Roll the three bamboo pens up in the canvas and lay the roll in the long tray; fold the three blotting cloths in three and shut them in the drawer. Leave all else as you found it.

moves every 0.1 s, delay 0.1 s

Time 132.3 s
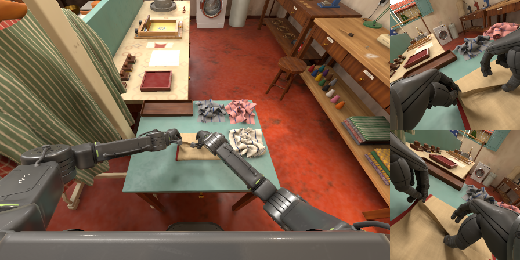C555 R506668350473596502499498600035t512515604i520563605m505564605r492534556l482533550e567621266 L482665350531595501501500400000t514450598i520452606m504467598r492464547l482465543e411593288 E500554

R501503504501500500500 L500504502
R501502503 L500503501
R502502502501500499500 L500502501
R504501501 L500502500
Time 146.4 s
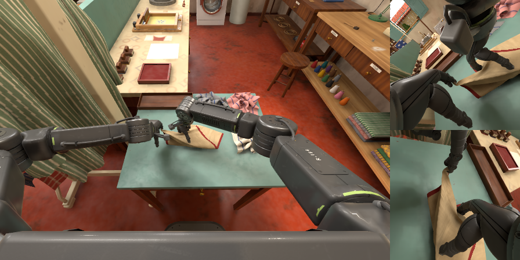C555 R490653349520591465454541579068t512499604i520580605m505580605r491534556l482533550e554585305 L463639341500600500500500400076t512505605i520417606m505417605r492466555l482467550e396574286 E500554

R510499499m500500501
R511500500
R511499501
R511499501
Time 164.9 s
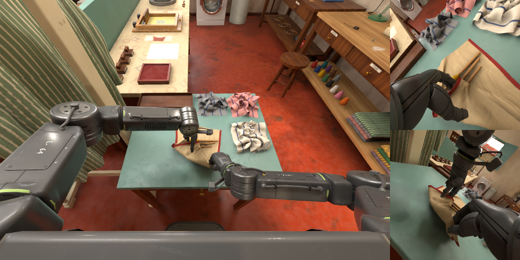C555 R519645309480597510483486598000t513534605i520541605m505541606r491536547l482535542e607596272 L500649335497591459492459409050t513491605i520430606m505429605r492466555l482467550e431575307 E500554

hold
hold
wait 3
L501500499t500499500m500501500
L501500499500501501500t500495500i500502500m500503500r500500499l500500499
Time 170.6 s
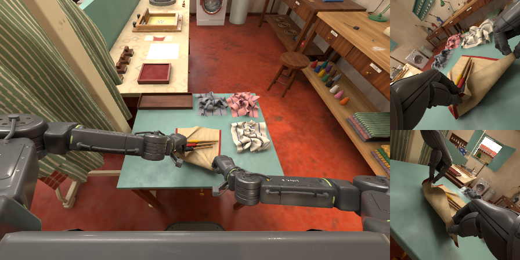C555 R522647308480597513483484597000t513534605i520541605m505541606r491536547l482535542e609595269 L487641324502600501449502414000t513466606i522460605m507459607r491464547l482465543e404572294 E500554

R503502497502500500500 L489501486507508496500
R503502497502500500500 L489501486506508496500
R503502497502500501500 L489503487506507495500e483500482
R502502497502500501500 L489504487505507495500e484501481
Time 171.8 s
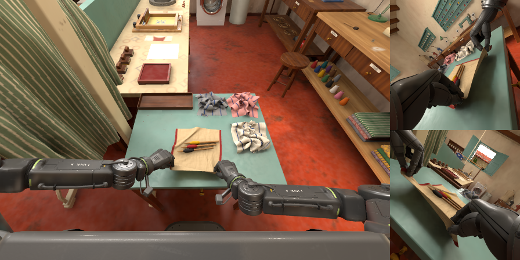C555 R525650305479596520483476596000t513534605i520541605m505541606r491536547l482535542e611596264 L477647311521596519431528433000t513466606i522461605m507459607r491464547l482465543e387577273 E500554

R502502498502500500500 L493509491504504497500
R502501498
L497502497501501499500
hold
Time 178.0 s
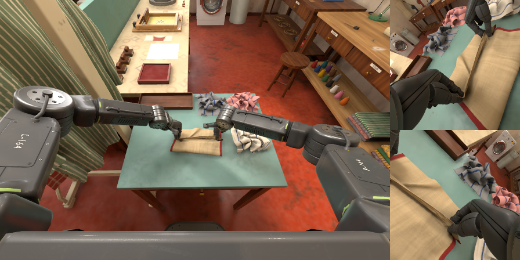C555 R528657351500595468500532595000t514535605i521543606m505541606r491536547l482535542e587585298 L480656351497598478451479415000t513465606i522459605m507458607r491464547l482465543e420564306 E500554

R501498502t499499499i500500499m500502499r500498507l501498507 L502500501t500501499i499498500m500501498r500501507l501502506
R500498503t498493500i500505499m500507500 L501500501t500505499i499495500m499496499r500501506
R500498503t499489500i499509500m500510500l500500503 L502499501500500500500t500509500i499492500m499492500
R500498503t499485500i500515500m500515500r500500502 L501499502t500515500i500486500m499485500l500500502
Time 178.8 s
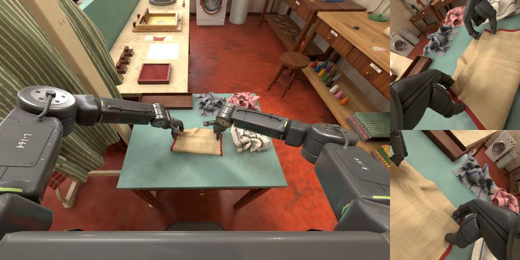C555 R529656353500595469500531595028t512519604i520560605m505560605r491534555l482533550e586585298 L481656353497597478451479415028t513481604i520441605m505440605r492466555l482467550e421564306 E500554

R499499501 L500499501
R499499500 L500499500
hold
hold
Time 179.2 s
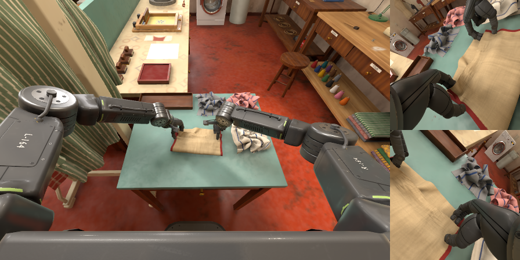C555 R529656354500595469500531595030t512518604i520561605m505560605r491534555l482533550e585585299 L481656354497597478451479415030t513482604i520439605m505439605r492466555l482467550e422564307 E500554

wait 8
R499497499 L500497499
R499494500 L500494500
R499492501 L500492500
R500492501 L500492500
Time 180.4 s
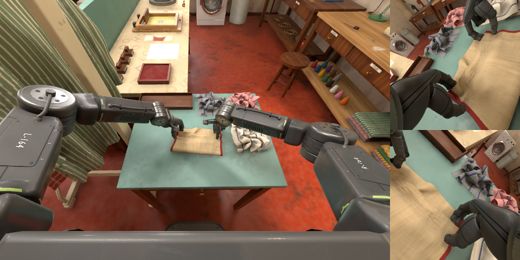C555 R528655354500595469500531595030t512518604i520561605m505560605r491534555l482533550e585584299 L481655354497597478451479415030t513482604i520439605m505439605r492466555l482467550e421564307 E500554

R500492501 L499492500
R500492501 L499492500
R499491501 L499492500
R499492501 L500492500
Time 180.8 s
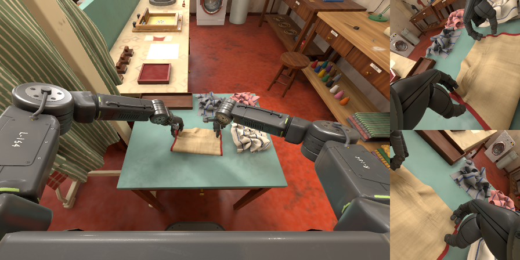C555 R528652355500595469500531595030t512518604i520561605m505560605r491534555l482533550e585583299 L480652354497597478452479415030t513482604i520439605m505439605r492466555l482467550e421562307 E500554

R500494500
hold
hold
R500499499
hold
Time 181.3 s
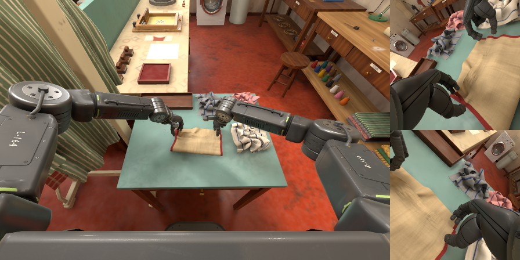C555 R528651355500595469500531595030t512518604i520561605m505560605r491534555l482533550e586583300 L480651355497597478451479415030t513482604i520439605m505439605r492466555l482467550e420561307 E500554

L500499499
R500497498502500500500 L500499500
R500494497504500500500 L500499502
R500491496507500500500 L500498503
R500489495508500500500 L500498504
R499489494509500500500 L500497504e506497503
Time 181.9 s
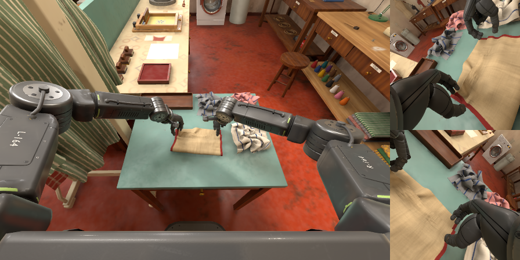C555 R528649355500596472500528596030t512518604i520561605m505560605r491534555l482533550e587582299 L480651356497597478451479415030t513482604i520439605m505439605r492466555l482467550e421561307 E500554

R499489493509500500500 L499497505e506497503
R499490492510500500500 L499497504e504499502
R499491492510500500500 L499498504
R499492492510500500500e508499496 L499497503
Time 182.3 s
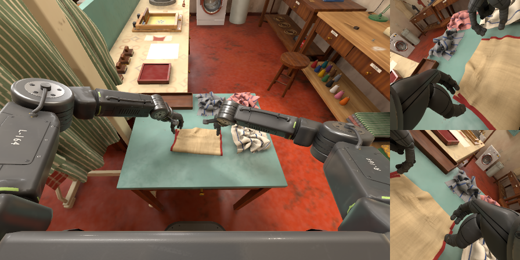C555 R528646353500599483500517599030t512518604i520561605m505560605r491534555l482533550e591582297 L480650358497597478451479415030t513482604i520439605m505439605r492466555l482467550e422560307 E500554

R498493491509500500500 L499497503
R498494491509500500500 L499497502
R498495490509500500500 L499497502
R498496489510500500500 L500497502
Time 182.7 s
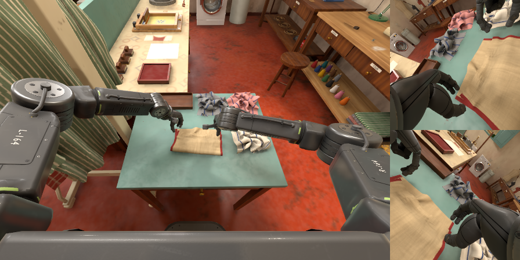C555 R527643351500600493500507600030t512518604i520561605m505560605r491534555l482533550e594582295 L480649359497597478451479415030t513482604i520439605m505439605r492466555l482467550e422560307 E500554

R498496488510500500500 L499496502
R497497488510500500500 L499496502
R497497488510500500500 L499496502
R496498487510500500500 L499496502
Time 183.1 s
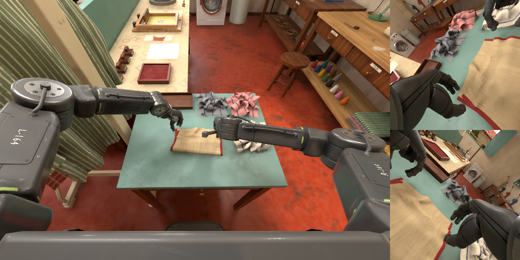C555 R527642348500600507500493600030t512518604i520561605m505560605r491534555l482533550e596584293 L479648360497597478451479415030t513482604i520439605m505439605r492466555l482467550e422560308 E500554

R496498486509499500500 L499496501
R497498487508500500500 L499497500
R497499490506500500500 L499497500
R498499494504500500500 L499498499
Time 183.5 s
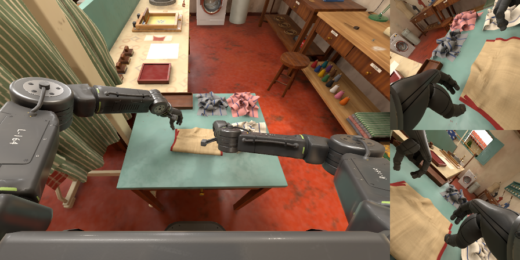C555 R525641344500598517500483598030t512518604i520561605m505560605r491534555l482533550e597586290 L479647361497597478451479415030t513482604i520439605m505439605r492466555l482467550e422560308 E500554

hold
hold
hold
Rt504502500i500503501m500501500
Rt524513498i501518500m500511503r500499504l500500501
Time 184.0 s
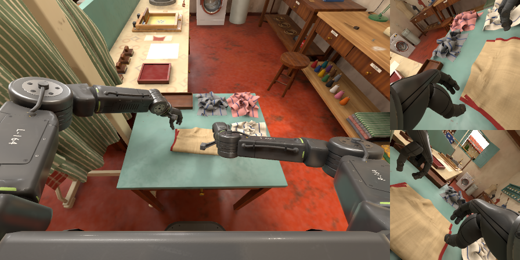C555 R525641343500598521500479598030t512518604i520561605m505560605r491534555l482533550e597587290 L479647361497597478451479415030t513482604i520439605m505439605r492466555l482467550e422559308 E500554

Rt541530488i502539492m500534501r499507529l500499511
Rt540546474i502547483m499549493r495542545l493517534
Rt518553463i501538480m498551482r494580528l486553532
Rt496544467i500523483m498532484r495581499l482568510
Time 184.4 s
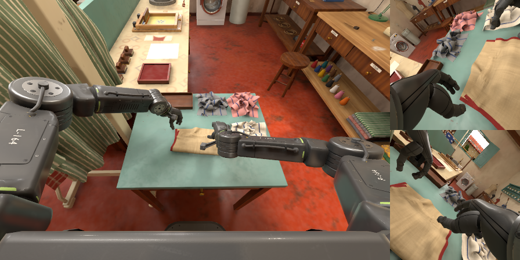C555 R525641343500598521500479598038t552543595i522596600m505592607r490540584l482533564e597587290 L479647361497597478451479415030t513482604i520439605m505439605r492466555l482467550e422559308 E500554

Rt489526480i500510491m499515490r498551481l488553490
Ri500505495m500508492l497523487
Rt494503500m500506494l501508493
R498501498501500500500t496501500r500502498 L499498499500499500500t500506500i500494500m500494500
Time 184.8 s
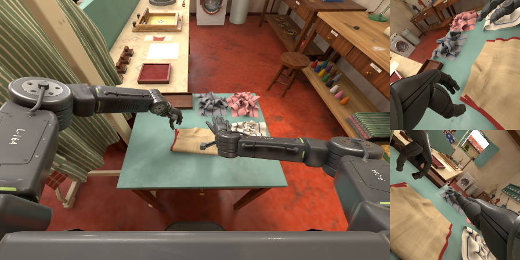C555 R525641343500598521500479598023t551585563i522619583m504624591r485619585l465598576e597587290 L479647361497597478451479415030t513482604i520439605m505439605r492466555l482467550e422559308 E500554

R493503496503500500500 L499497499501498500500t500511500i500489500m500489500
R486506494505501501500l500501499e488508503 L497495498502497501500t500516500i500484500m500484500
R479509493507501501500 L495493497503495502500t500518500i500483500m500483500
R476512491508501501500 L493491496504494502500i500488500
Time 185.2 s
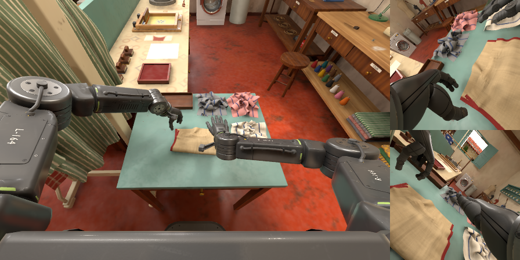C555 R523642342500597523500477597025t546587562i522620582m504629586r485622582l467603572e595589290 L479646361497598479453480414050t513492605i520429605m505429605r492466555l482467550e421559307 E500554

R474513491508501501500 L492491494504493502500
R475514490509501501500t500501500 L491491493504494502500
R476515491509501502500e477525493 L490492492504494502500m500499500e491492497
R477516491509501501500e478530486 L488493492504493501500e489493495
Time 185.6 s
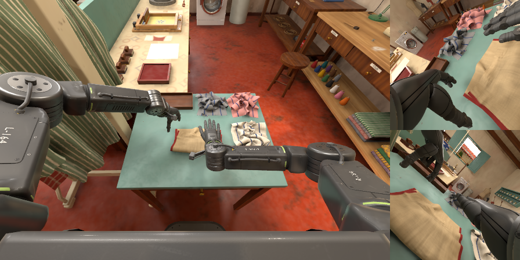C555 R515647340499595532502468595025t547587562i522620582m504629586r485622582l466603572e588595290 L476643360496598483460483410075t513505604i520417605m505418605r492466555l482467550e418556306 E500554

R478516491508501501500e478531482 L488492490505491501500
R478517490507501501500e476528482 L485493486506489500500
R477518490506501501500e475525482 L482493480507486499500
R478519491505501501500e475524481 L480493476508485498500
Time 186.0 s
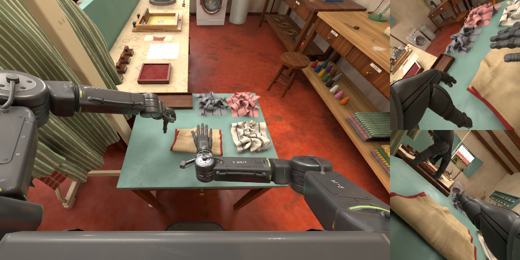C555 R508651338498591540503460591024t547588562i522620582m504629586r485622582l466603572e580605285 L472641358496599487468487406075t513505604i520417605m505417605r492466555l482467550e413554304 E500554

R480519492504502501500e476523480 L480494474508484498500
R486518494504501501500e481520481 L483495476507485499500
R492516496503501501500e487515484 L487497480505488499500
R498515498e492511487 L491499483503491500500
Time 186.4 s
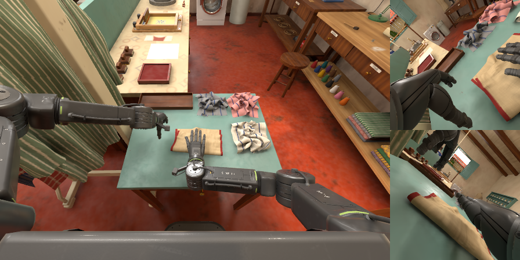C555 R500659335498589546506454589024t546588562i522620582m504629586r485622582l466603572e572613279 L465639350499600497487497401075t513505604i520417605m505417605r492466555l482467550e404556298 E500554

R500514499e494508489 L493500486501493500500
R501512499e495507490 L495499488500494500500
R500509499e495506491 L497499490500495500500
R500506499e497505493 L498500493
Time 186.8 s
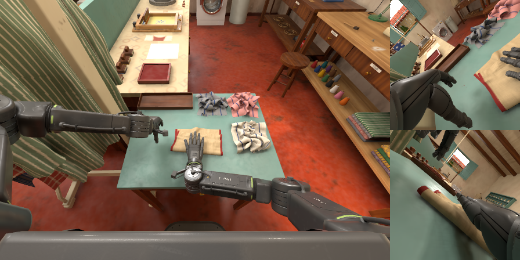C555 R499664335498588547506453588024t546588562i522620582m504629586r485622582l466603572e570616274 L462639345500600500497500400075t513505604i520417605m505417605r492466555l482467550e400557295 E500554

Re498502496 L500500496
hold
hold
hold
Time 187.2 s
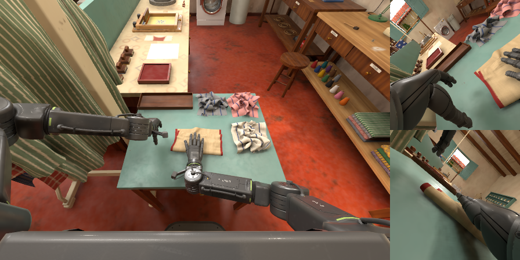C555 R499666335498588547506453588024t546588562i522620582m504629586r485622582l466603572e569618272 L461639343500600500500500400075t513505604i520417605m505417605r492466555l482467550e400558295 E500554

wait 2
L501499499
hold
L502499499
hold
L501499499
hold
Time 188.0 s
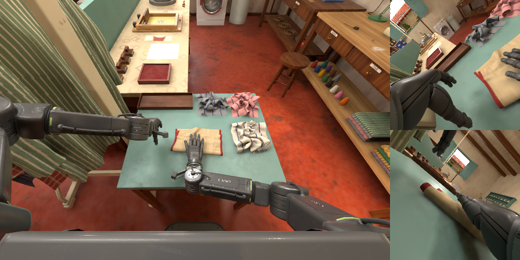C555 R499666335498588547506453588024t546588562i522620582m504629586r485622582l466603572e569618272 L462639343500600500500500400075t513505604i520417605m505417605r492466555l482467550e400558295 E500554

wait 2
R501500499e499503496
Re498504493
R501501499
R501501499e497504492
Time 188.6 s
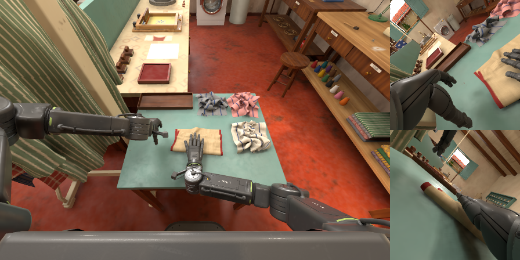C555 R499666335498588547506453588024t546588562i522620582m504629586r485622582l466603572e569618271 L462639343500600500500500400075t513505604i520417605m505417605r492466555l482467550e400558295 E500554

R501502499e497505492
R500502499e497505491
Re497505492
R501501499
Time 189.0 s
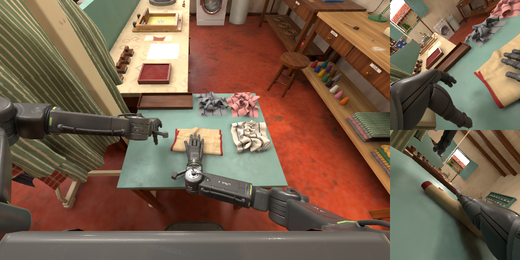C555 R499667335498588547506453588024t546588562i522620582m504629586r485622582l466603572e568620268 L462639343500600500500500400075t513505604i520417605m505417605r492466555l482467550e400558295 E500554

R501501499
R501502499
hold
R500502499
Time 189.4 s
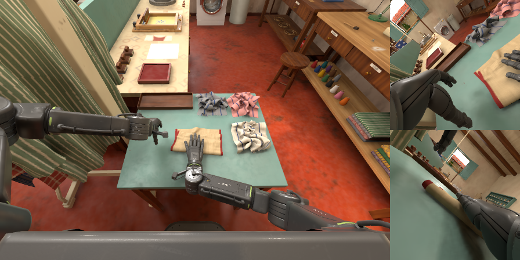C555 R499667335498588547506453588024t546588562i522620582m504629586r485622582l466603572e568621267 L462638343500600500500500400075t513505604i520417605m505417605r492466555l482467550e400558295 E500554

hold
R500502499
hold
R501502499
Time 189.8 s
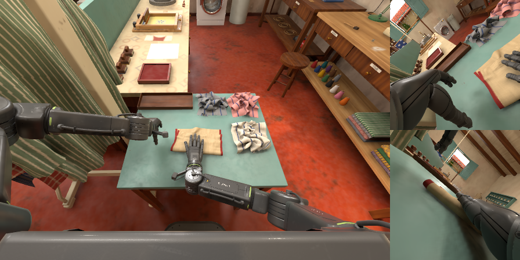C555 R499668335498588547506453588024t546588562i522620582m504629586r485622582l466603572e567621267 L462639343500600500500500400075t513505604i520417605m505417605r492466555l482467550e400558295 E500554

hold
R501502500t500499500
R501502500
R501499499t501499501
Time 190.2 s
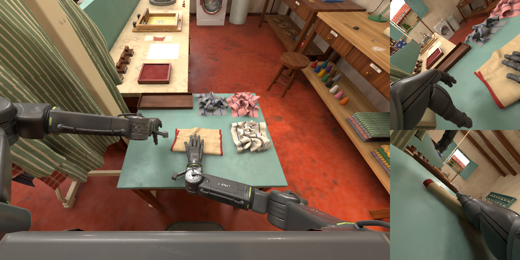C555 R499668335498588548506453588024t546588562i522620582m504629586r485622582l466604571e567621267 L462639343500600500500500400075t513505604i520417605m505417605r492466555l482467550e400558295 E500554

R501499499
Rt501499501
Rt500500501
hold
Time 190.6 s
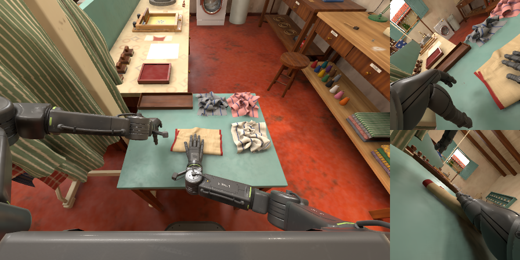C555 R499668335498588547506453588025t547587562i522620582m504629586r485622582l467603571e567621267 L462639343500600500500500400075t513505604i520417605m505417605r492466555l482467550e400558295 E500554

hold
hold
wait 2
R500501500t499500500
hold
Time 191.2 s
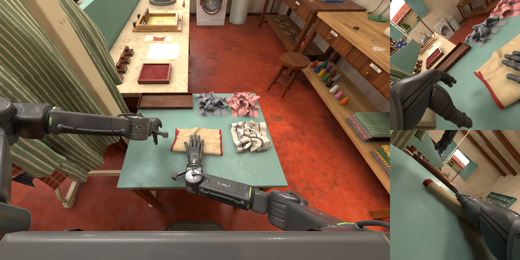C555 R499668335498588547506453588025t547587563i522620582m504629586r485622582l467603571e567621267 L462639343500600500500500400075t513505604i520417605m505417605r492466555l482467550e400558295 E500554

hold
R501500498
R501500496
R500501494
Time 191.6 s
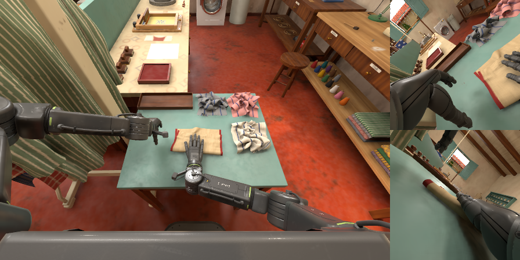C555 R499668335498588547506453588025t546587562i522620582m504629586r485622582l467603571e567621267 L462638343500600500500500400075t513505604i520417605m505417605r492466555l482467550e400558295 E500554

R500501493
R500501492
R500501493
R500500493t500500501
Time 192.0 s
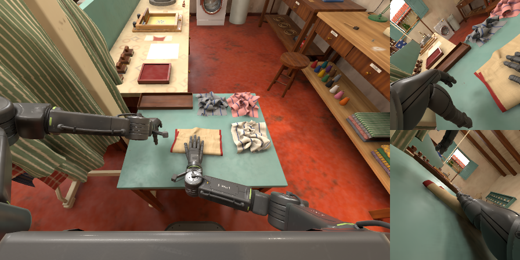C555 R499668334498588547506453588025t546587562i522620582m504629586r485622582l466604571e567621266 L462639343500600500500500400075t513505604i520417605m505417605r492466555l482467550e400558295 E500554

R500501493l500499500
R500501493
R501501493t500499501r500500499
R501501493t501499501
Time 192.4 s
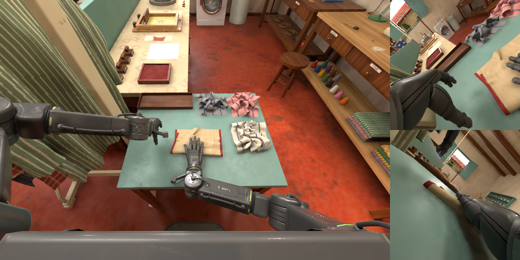C555 R498668331498588547506453588024t547588562i522620582m504629586r485622582l467603571e568622264 L462639343500600500500500400075t513505604i520417605m505417605r492466555l482467550e400558295 E500554

R501501493t501499501l500500501
R500501493r499500500
R500501493r500500501l500501500
R500500493
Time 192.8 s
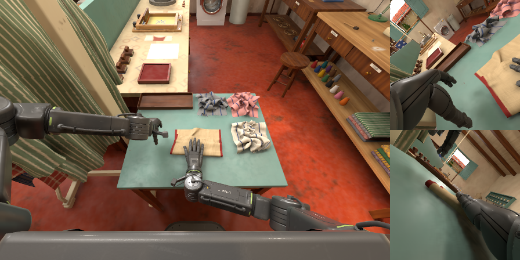C555 R498668329498588547506453588025t547587562i522620582m504629586r485622581l467603572e568622263 L462639343500600500500500400075t513505604i520417605m505417605r492466555l482467550e400558295 E500554

R500501493
R500501493l500499500
R500501493
R500501493
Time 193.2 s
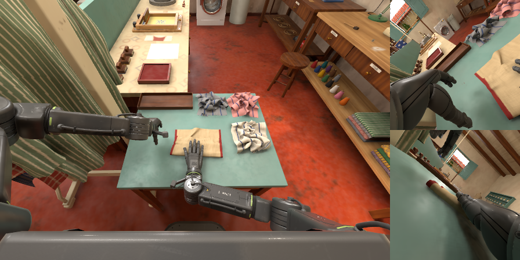C555 R498668327498588548506453588025t547587562i522620582m504629586r485623581l467603572e568622262 L462638343500600500500500400075t513505604i520417605m505417605r492466555l482467550e400558295 E500554

R500501493t500499501r500499500
R501501493r500499500
R501500493r500498500l500500501
R501501492
